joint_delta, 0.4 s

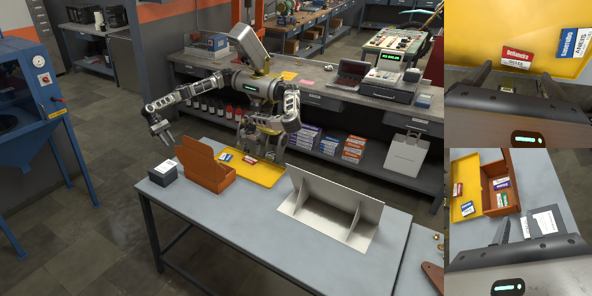R joints 77 30 -65 40 112 -88 -84, 598 -192 1002, -1 70 -72, 100 2 0, 34. L joints 88 33 -113 136 71 -75 103, 253 100 890, 0 0 -100, -4 -100 0, 104. Torso joints 446. Base. Camera 1460 919 1883, -63 -54 -56, -64 77 -3

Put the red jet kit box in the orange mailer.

L420474429426386555499500 B500500500
